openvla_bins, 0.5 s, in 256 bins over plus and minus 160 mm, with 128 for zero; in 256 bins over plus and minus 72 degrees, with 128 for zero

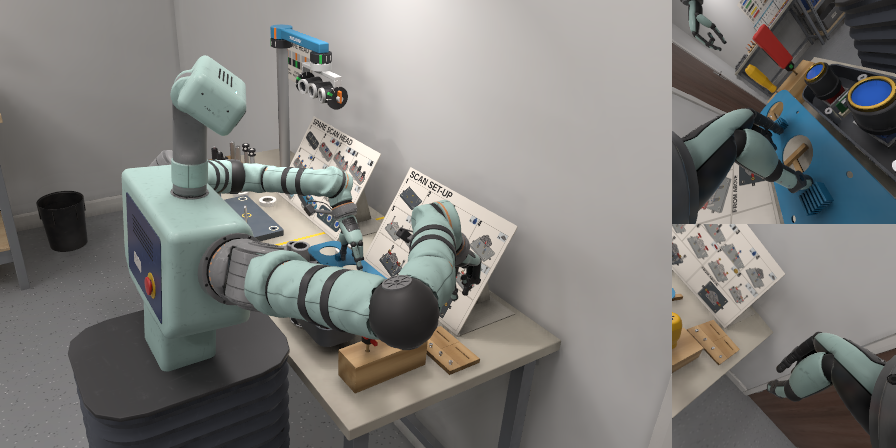R 236 129 1208, -2 89 45, 81 -25 52, 8, tips 12 25 105, 13 53 106, 6 37 62. L 39 97 1595, 2 90 43, -51 -37 78, 47, tips 14 0 105, 13 -84 105, 5 -37 62. Base. Camera 1746, 1 -89 -46

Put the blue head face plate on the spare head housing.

128 128 128 128 128 128 24 128 128 128 128 128 128 128 128 128 61 111 83 127 128 128 254 129 131 126 127 127 127 128 128 128 128 128 128
